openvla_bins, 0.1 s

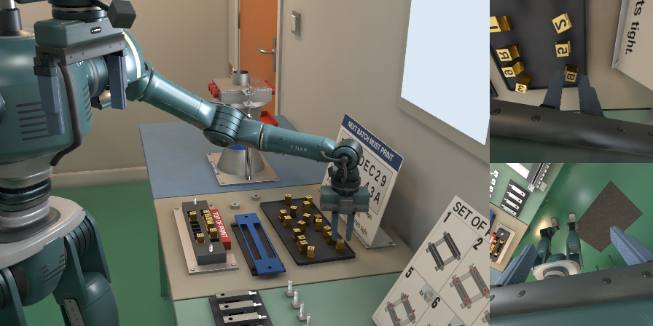R -203 -67 768, 0 93 38, -46 33 -82, 110. L 234 174 1426, -1 93 38, 100 3 -5, 23. Base. Camera 749, 0 -93 -38

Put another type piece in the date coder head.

128 128 128 128 128 128 255 128 131 129 128 128 128 53 128 128 128
